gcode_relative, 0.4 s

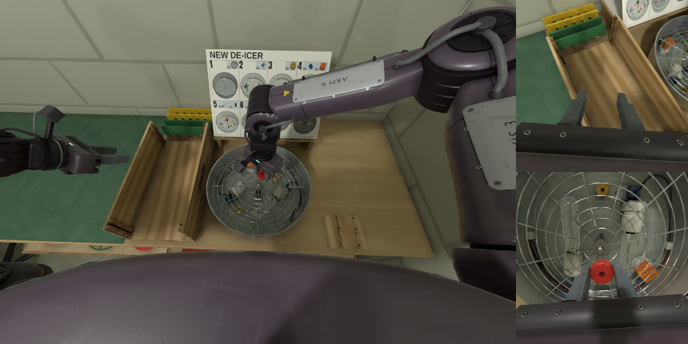R 442 -1 135, 0 0 -100, 60 80 0, 32. L 425 405 250, 56 -32 -77, -50 -87 0, 43. Base. Camera 123 5 685, 51 1 -86, 3 -100 0

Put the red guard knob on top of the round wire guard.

T1 G91 G1 X-15.9 Y11.7 Z-15.5 A0.0 B0.0 C0.0 S0.0
T2 G91 G1 X0.0 Y0.3 Z-0.1
